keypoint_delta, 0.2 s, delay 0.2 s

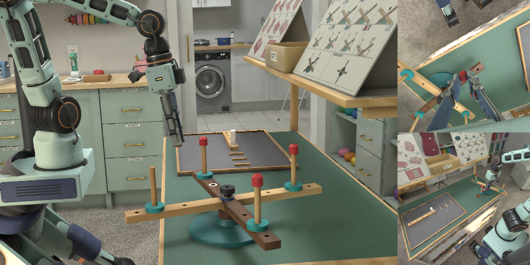R -65 272 1150, 17 99 -2, 16 -1 99, 19. Base. Camera 1204, -1 22 97, 100 4 0

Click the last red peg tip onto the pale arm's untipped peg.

R484485401498500507500500485 B500500500
